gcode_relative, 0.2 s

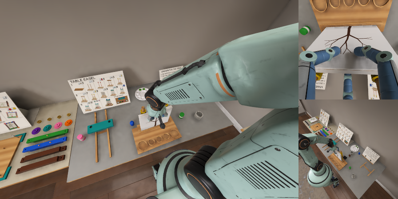R 298 70 1048, 19 -8 -98, 52 85 3, 38, tips 0 -27 146, 20 10 145, -28 15 147. Base. Head -17 53. Camera 40 188 1562, 58 -18 -79, -30 -96 0

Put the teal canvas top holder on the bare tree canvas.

G91 G1 X0.2 Y0.5 Z0.5 A0.0 B0.0 C0.0 S44.9
M100 (thumb) 0.0 -2.7 0.9
M100 (index) 2.9 2.2 0.7
M100 (middle) -1.3 0.7 0.0
